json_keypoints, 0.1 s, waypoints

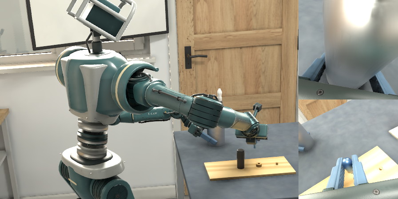R 457 -377 120, 69 43 -59, 54 -84 1, 16. L 510 -122 27, 38 -78 -49, -90 -44 0, 74. Base. Camera -828 -1469 822, 56 77 -30, 79 -61 -6
{"right": {"points": [374.8, -428.5, 190.2, 447.3, -361.6, 119.4, 467.0, -392.2, 120.0]}, "left": {"points": [464.8, -27.9, 86.0, 468.1, -142.5, 27.0, 552.8, -101.6, 27.3]}, "base": [0.0, 0.0, 0.000]}

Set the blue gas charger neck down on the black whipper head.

{"right": {"points": [374.3, -387.9, 216.0, 454.3, -331.5, 144.9, 468.0, -358.8, 145.2]}, "left": {"points": [465.6, -27.5, 86.6, 473.1, -139.9, 27.5, 549.1, -103.1, 27.5]}, "base": [-0.5, 0.5, -0.001]}
